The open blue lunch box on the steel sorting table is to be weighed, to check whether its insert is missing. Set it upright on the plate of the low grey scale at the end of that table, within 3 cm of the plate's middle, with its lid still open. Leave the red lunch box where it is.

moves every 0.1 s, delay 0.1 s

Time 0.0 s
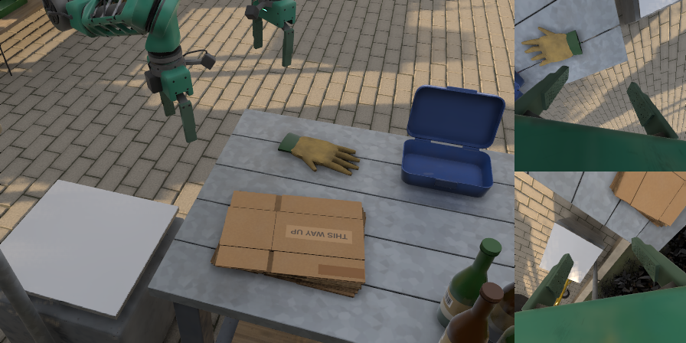C542 R460647450506600498550496413104e393608516 L511641515500600499440500580104e458599590

hold
B500500505
B500500518
B500500534
B500500549
B500500560
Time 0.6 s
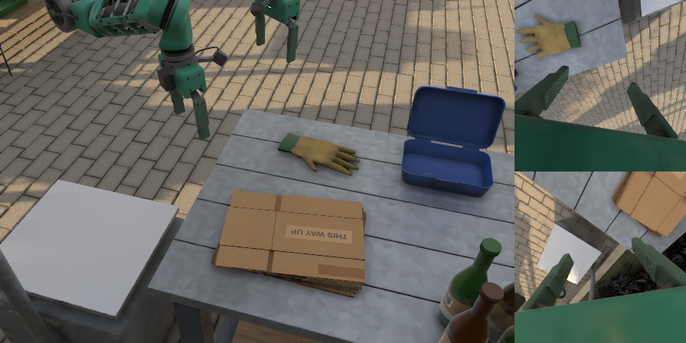C542 R468647453506600499556496417104e395608515 L514641521500600499435500576104e456599592

B500500566
B500500567
B500500562
B500500553
B500500539
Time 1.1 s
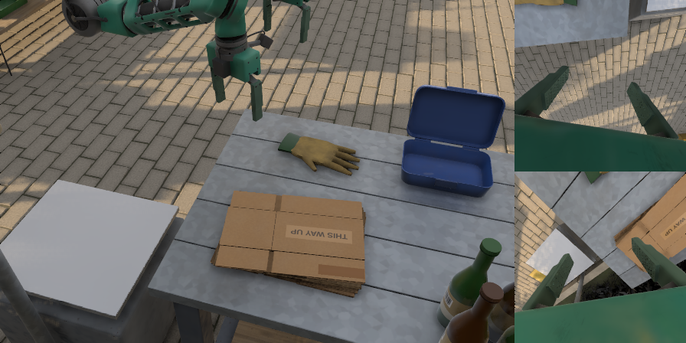C542 R493647467506600500574496433104e407608510 L521641545500600499418500558104e448599600

B500500523
hold
hold
hold
hold
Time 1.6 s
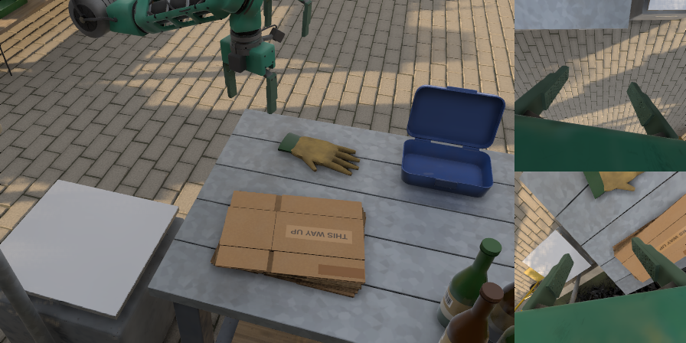C542 R498647471506600501578496437104e411608509 L521641550500600499415500553104e445599602

hold
R500501500 L500501500
R500506500e500506500 L500506500e500506500
R500513500e500514500 L500513500e500514500
R500520500e500520500 L500520500e500520500
R500525500e499523500 L500526500e499523500
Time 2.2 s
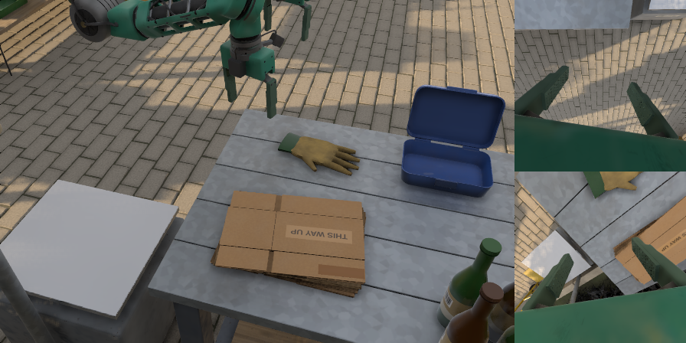C542 R498651472506600501578496437104e411611509 L521645550500600499415500553104e445602602

R500527500e499524500 L500527500e499524501
R500526500e499524500 L500525500e500524500
R500524500e500523500 L500524500e500524500
R500522500e500523500 L500523500e500523500
R500522500e500523500 L500523500e500523500
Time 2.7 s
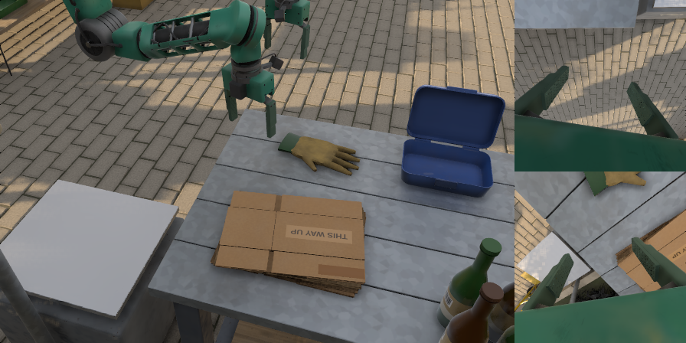C542 R498665471506600501578496437104e411623509 L522659550500600499415500553104e445614602

R500522500e500523500 L500522500e500523500
R500520500e500522500 L500519500e500522500
R500514500e501519500 L500513500e501518500
R500506500 L500506500
hold
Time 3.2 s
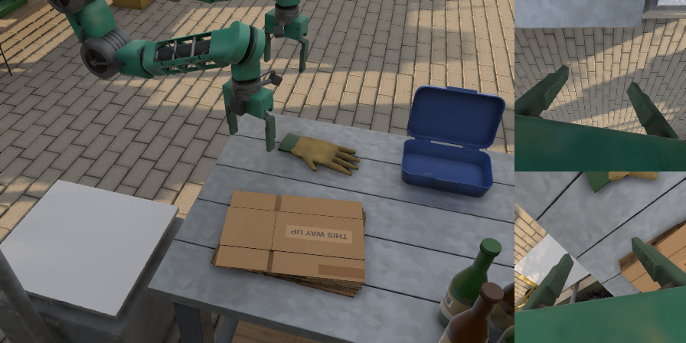C542 R498674472506600501578496437104e411635509 L521668550500600499415500553104e445626602

hold
hold
hold
R511500499501503498493
R524501497502506496481
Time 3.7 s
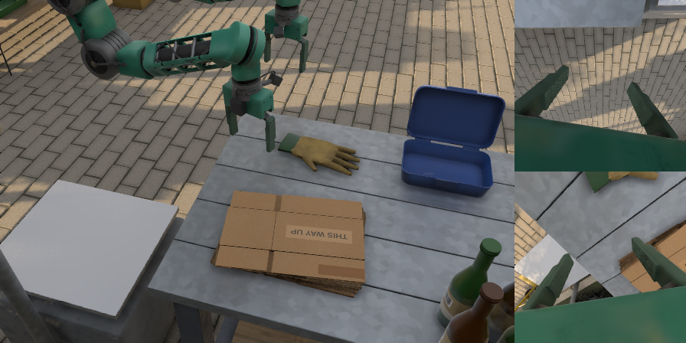C542 R498674472507600501578495437104e411636509 L521668550500600499415500553104e445626602

R536501495502511493500
R544501494503514491470
R544501494504516490500
R542500494504516490472
R540500495503516490500
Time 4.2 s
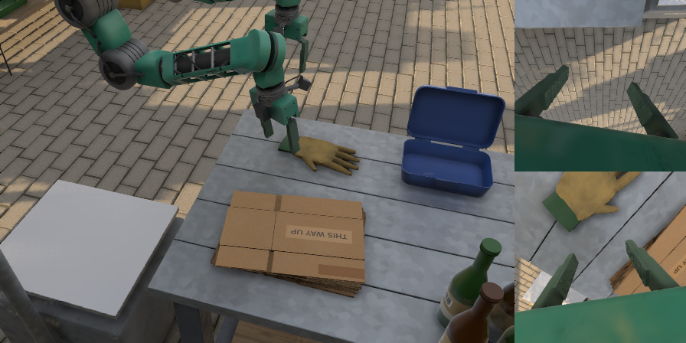C542 R521675468522597503558489419075e424641503 L521668550500600499415500553104e445626602

R538500495503516489481
R537500495504517489500
R536500494504517489490
R536500494504516489500
R536499494504516489500
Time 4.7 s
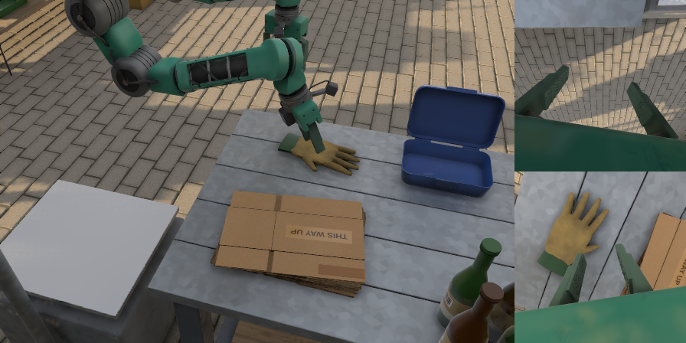C542 R539675466539592501532487406048e430643501 L521668550500600499415500553104e445626602

R535499494503517490500
R535500494503517490500
R535500494504516489500
R535499493504516489500
R535499492503517489500
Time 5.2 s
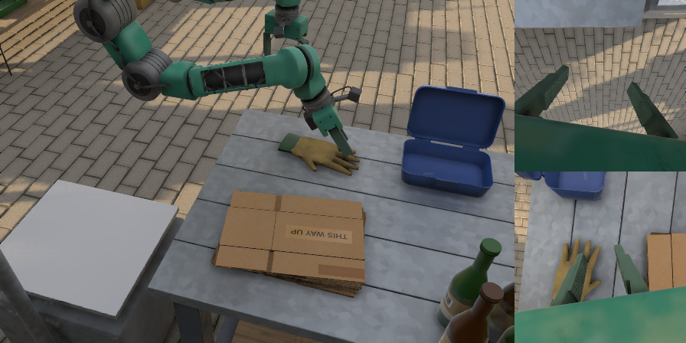C542 R557675463554584493501491400047e436644499 L521668550500600499415500553104e445626602

R536499492503517489500
R538500493504517489500
R540499492504516490500
R542499491503516490500
R542499490503516490500
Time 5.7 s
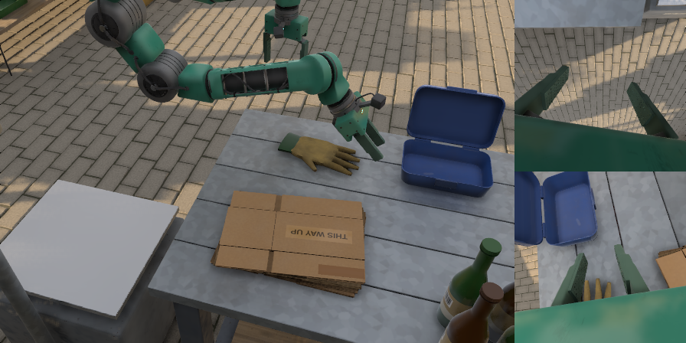C542 R577674458564574480470500404047e445644497 L521668550500600499415500553104e445626602

R535500493502512492500
R525500495501508495500
R513500497501504497500
hold
hold
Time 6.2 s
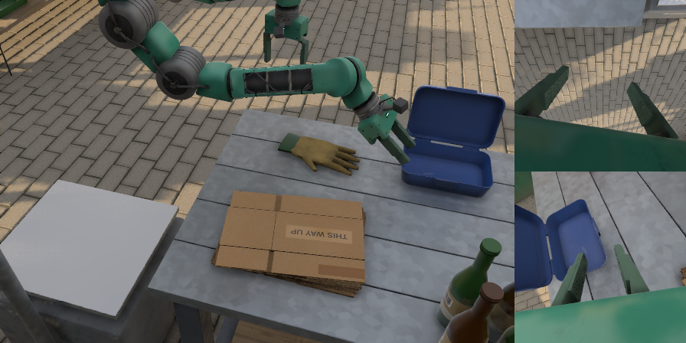C542 R591674456568568472456508411047e457641495 L522668550500600499415500553104e445626602

hold
R506508498499500500493
R513517496499500500485
R521526493
R526530491500499500500
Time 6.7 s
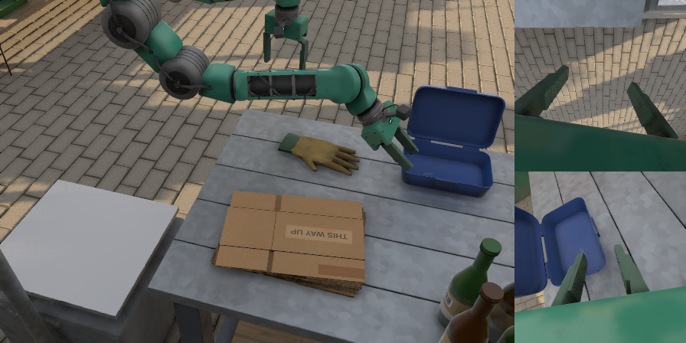C542 R595679454568568472456507411047e459640495 L521668550500600499415500553104e445626602

R525529491
R521523492
R516518493
R512512495
R506506497
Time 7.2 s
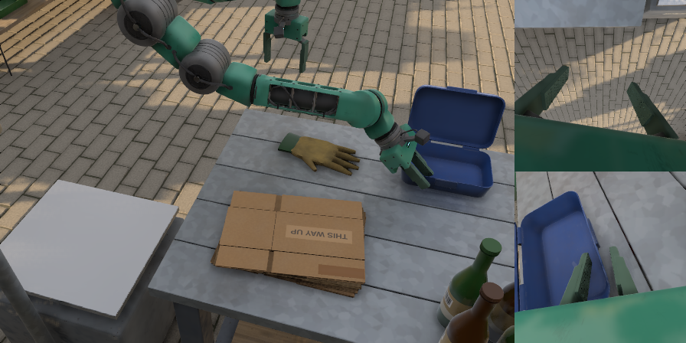C542 R606692450568568472457507410032e471634491 L521668550500600499415500553104e445626602

hold
R499501500
R500500500500500500468
hold
hold
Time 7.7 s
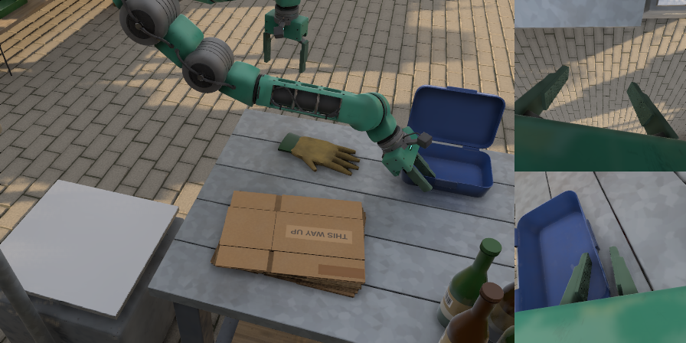C542 R607693450568568472457507410032e473633490 L521668550500600499415500553104e445626602

hold
hold
hold
hold
hold
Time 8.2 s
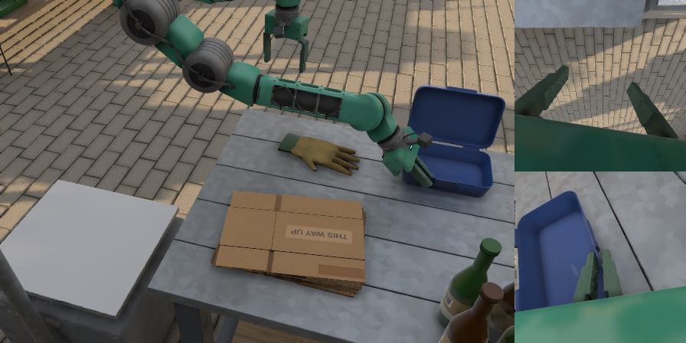C542 R607693450568568473457507410007e473633490 L521668550500600499415500553104e445626602

hold
hold
hold
hold
hold
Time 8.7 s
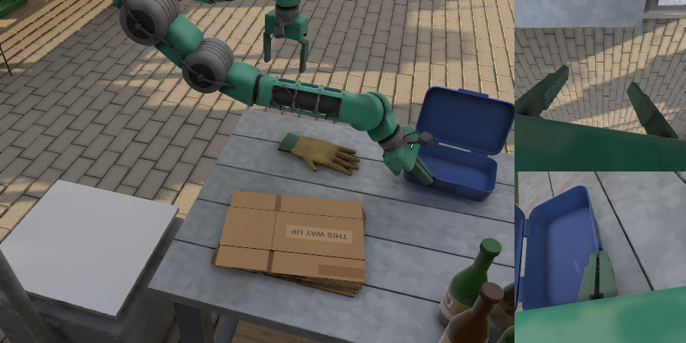C542 R607692450569568474457509410003e473633490 L521668550500600499415500553104e445626602

hold
R498495499
R496485500
R493473502500502500500
R489463504503504498500
R480463507505506497500
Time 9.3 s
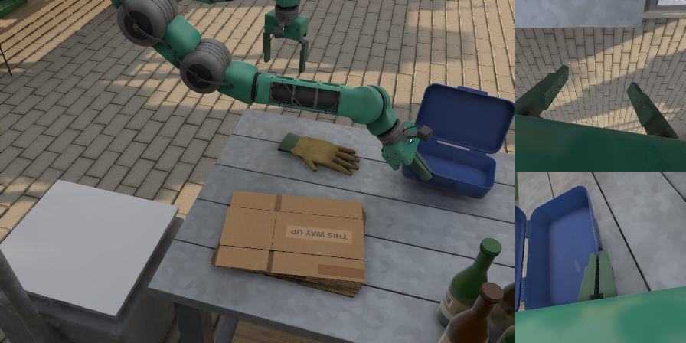C542 R605687450567568472456506411002e471634491 L521668551500600499415500553104e445626602

R474469509505507497500
R476479508504505497500
R483485506503503498500
R492492503
hold
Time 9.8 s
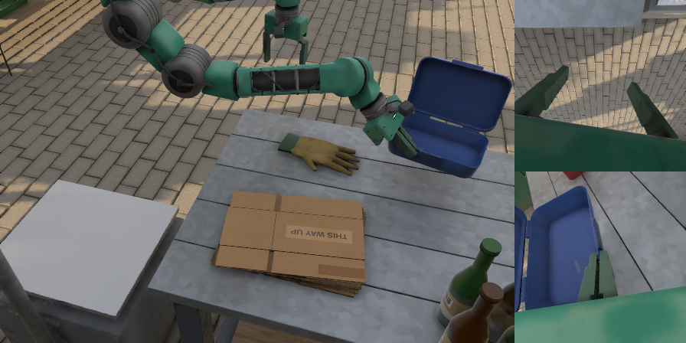C542 R594673454567568470448513416002e460639494 L521668551500600499415500553104e445626602

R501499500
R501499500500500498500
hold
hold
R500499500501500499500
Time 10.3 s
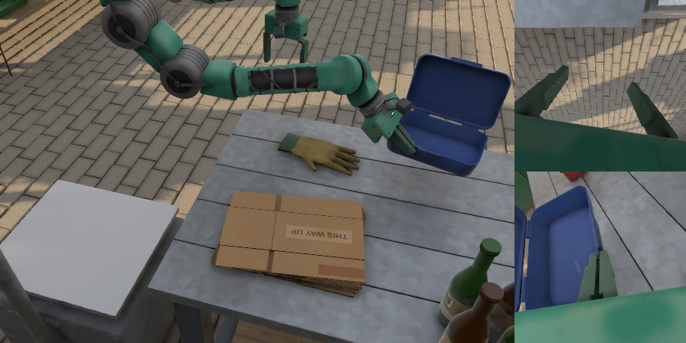C542 R593672454567567469448514416002e459640495 L521668550500600499415500553104e445626602

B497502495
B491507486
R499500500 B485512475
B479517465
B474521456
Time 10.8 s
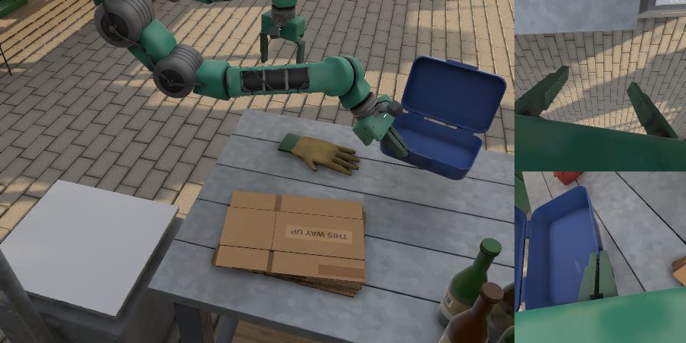C542 R586672449566567467445514418002e453640496 L518668549500600499417500556104e443626603

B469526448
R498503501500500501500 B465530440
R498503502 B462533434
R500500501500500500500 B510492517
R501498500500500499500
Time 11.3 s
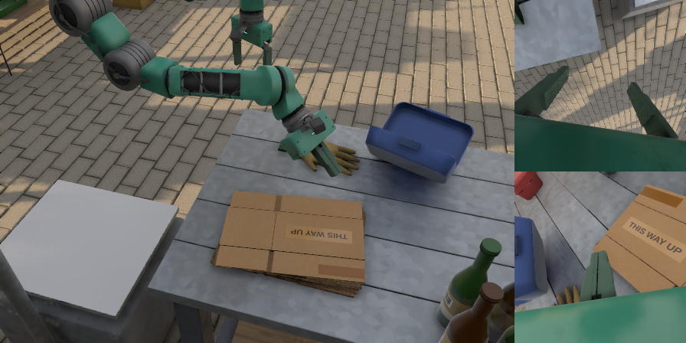C542 R541672432558567454429515431000e421640505 L495668544500600500431500572104e433626612

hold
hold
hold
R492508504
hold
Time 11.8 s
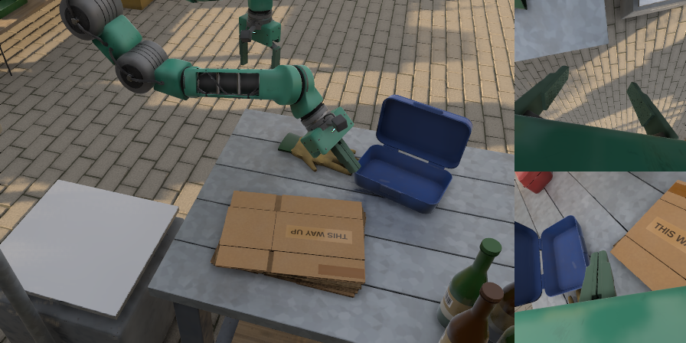C542 R556675439561568460435515426000e433640500 L501670546499600500425499566104e437627608

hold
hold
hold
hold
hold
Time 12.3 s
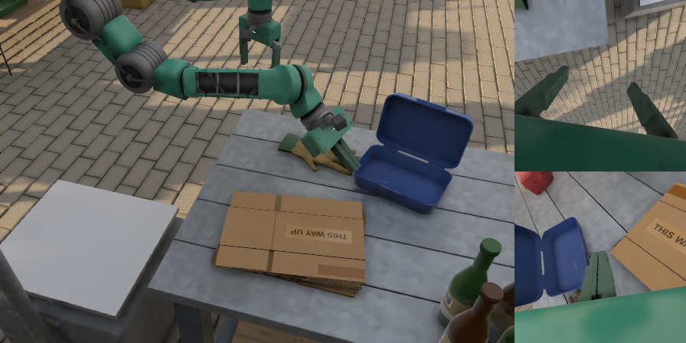C542 R559672438562567459435515425000e433640500 L503668545500600500425500566104e436626608

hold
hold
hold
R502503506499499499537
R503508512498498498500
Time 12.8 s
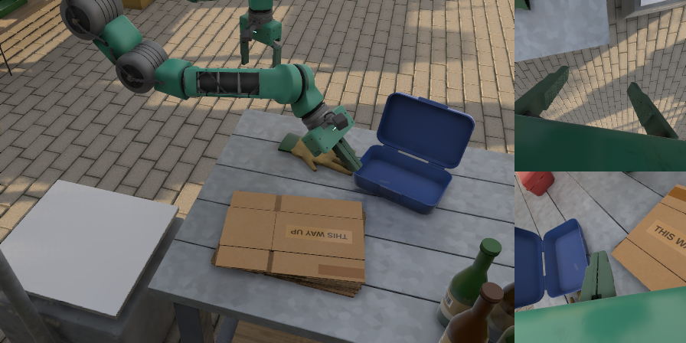C542 R559672438562567459435515425000e433640500 L504668545500600499425500566104e436626608

R504511516498498497500
R505510517498497497500
R506510516497497496500
R505511515497497496500
R506514514497497496500
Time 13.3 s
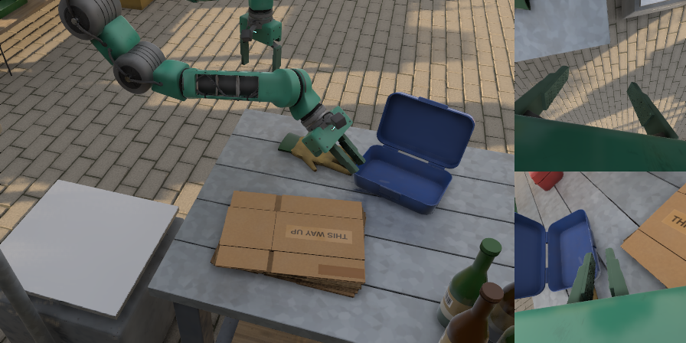C542 R562676445567562460439515422024e430642503 L504668545500600499425500566104e437626608

R508514512497497497500
R509515506498498498500
R511515500
R512515496
R513514494
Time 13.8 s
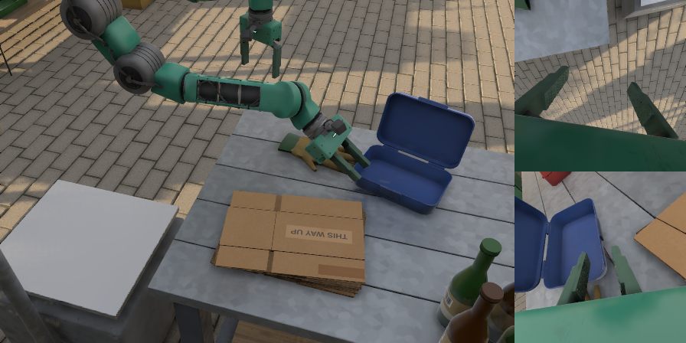C542 R566684450572557460443515419037e431643504 L504668545500600499425500566104e437626608

R513513492
R513512492
R513510493
R511508494
R506505496
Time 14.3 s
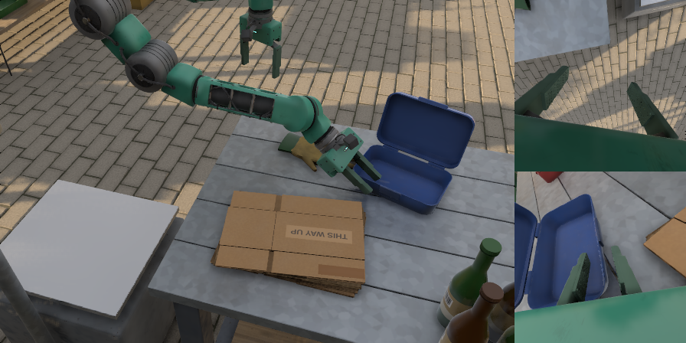C542 R574691446572557460443515419037e440639500 L504668545500600499425500566104e436626608

hold
hold
R499500501500500500463
hold
hold
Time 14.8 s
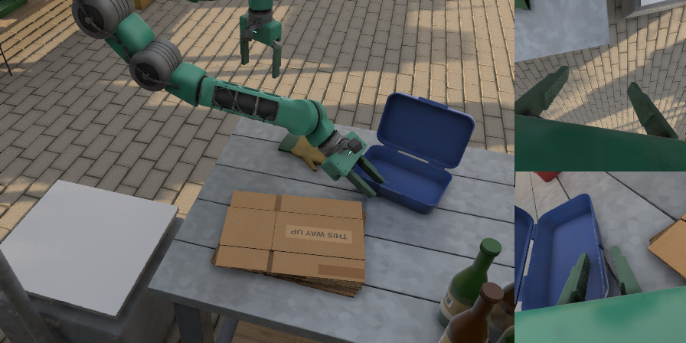C542 R574692445572557460443515419037e441638500 L504668545500600499425500566104e436626608

hold
hold
hold
hold
hold
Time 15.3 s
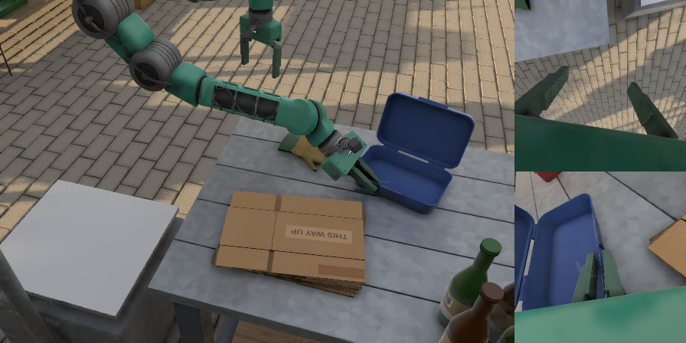C542 R574692445572557460443515419004e441638500 L504668545500600499425500566104e437626608

hold
hold
hold
hold
R500491500
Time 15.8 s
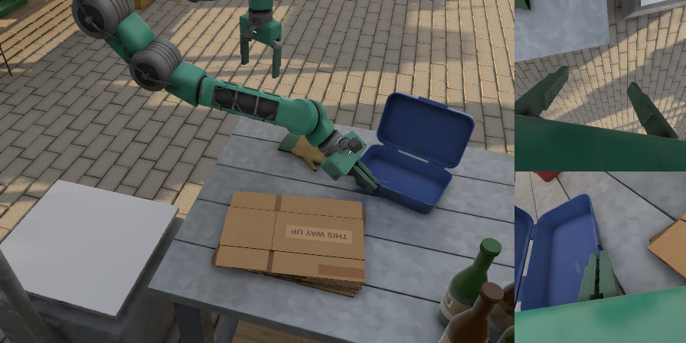C542 R574692445571557460443514419003e441638500 L504668545500600499425500566104e437626608

R499481501
R495469502500502499500
R489465505501504499500
R480465509501505498500
R475470512500506499500 L500500500
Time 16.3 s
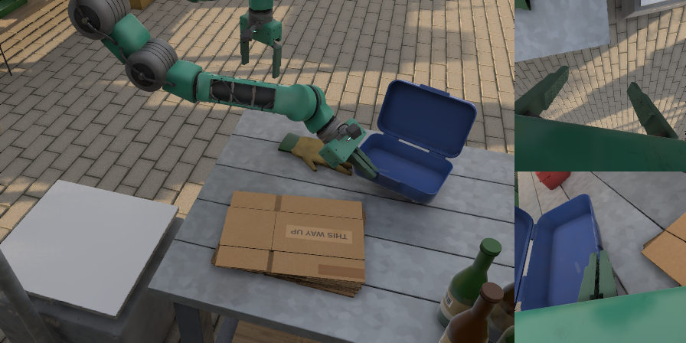C542 R572682446570558458441514421002e437640502 L504668545500600499425500566104e437626608

R477478511500505499500
R484485508500503499500
R492492504
hold
hold
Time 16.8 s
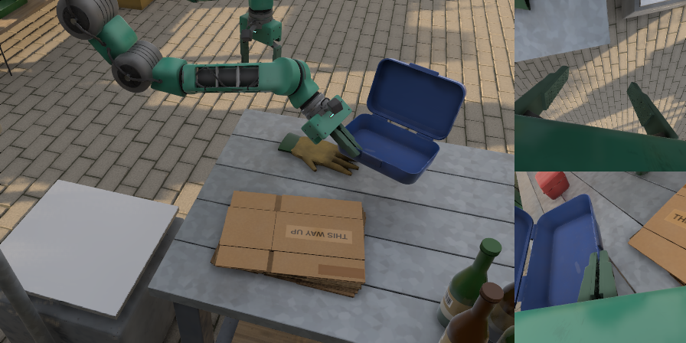C542 R562672451567557453436514425002e428643506 L504668545500600499425500566104e437626608

hold
R500499500501501498500
hold
B496502494
B488505483
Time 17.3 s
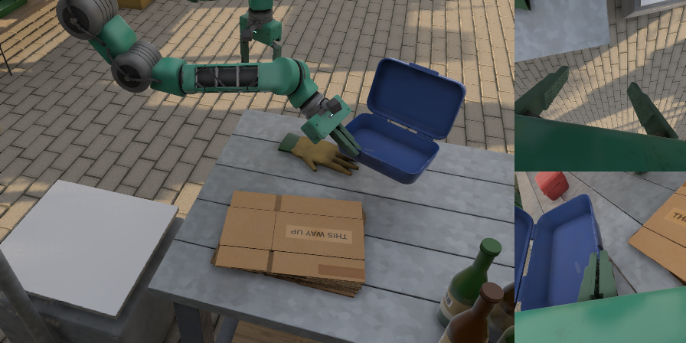C542 R561672451567557453435515426002e428643506 L504668545500600499425500566104e437626608

B479509471
B470513460
B462517450
B456520442
B451523434
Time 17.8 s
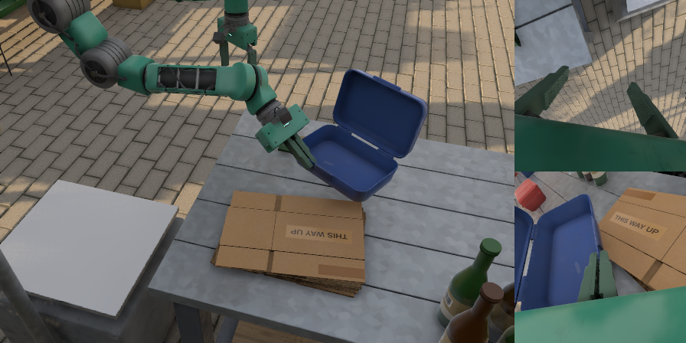C542 R523672437559557442424515437002e400643514 L482668539500600500437500578104e426626613

B448525428
B445526424
R500500501 B444527423
B445527424
B446527425
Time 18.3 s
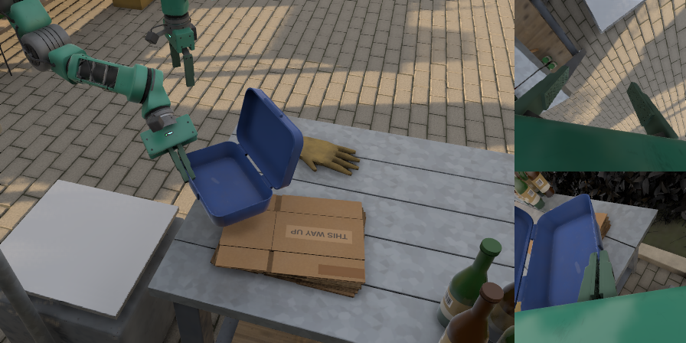C542 R460672428542557429410515459002e365643531 L446668538500600500459500591104e412626622

B448525429
B452522434
B458520442
R502498499500500499500 B464517450
R503498499 B470513460
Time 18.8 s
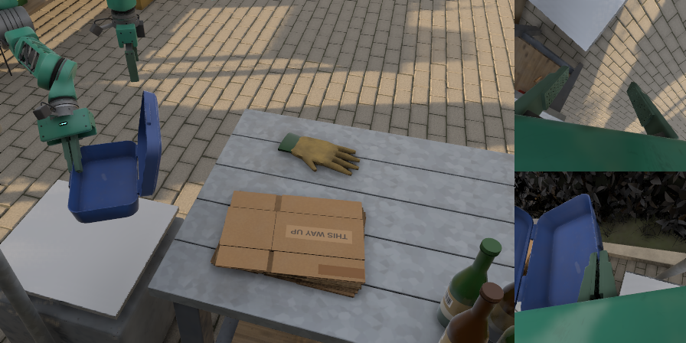C542 R395672437522557421403515484002e327643565 L410668547500600500485500599104e399626638

B479509472
B487505483
hold
hold
hold
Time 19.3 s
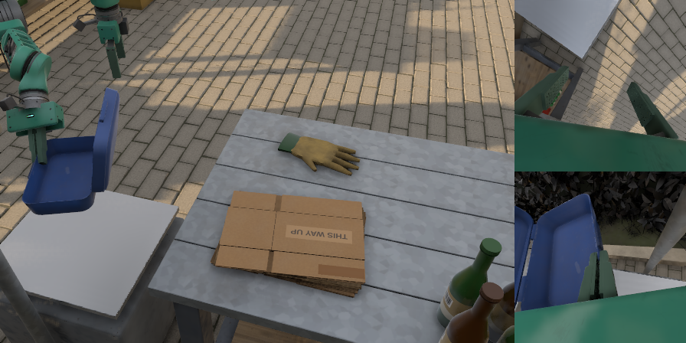C542 R381672442517557420402515489002e321643573 L403668550500600500490500600104e396626642

hold
hold
R500500500 L500501500
R500504499e500506500 L500506499e500506500
R500513500e500514500 L500514499e500514500
